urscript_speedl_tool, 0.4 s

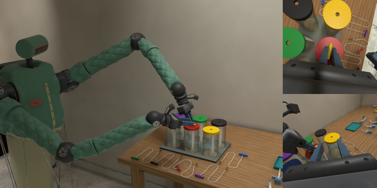R 235 700 1636, 92 24 30, 31 0 -95, 45. L 264 751 1740, 35 91 -23, -54 0 -84, 13. Camera 922, -1 31 95, 100 4 0

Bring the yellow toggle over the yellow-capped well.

speedl(in_tool([0.000, 0.000, 0.000, 0.00, 0.00, 0.00]), a=5) # right
rq_move(151) # right
speedl(in_tool([0.028, 0.000, -0.060, -0.01, 0.06, 0.02]), a=5) # left
rq_move(255) # left
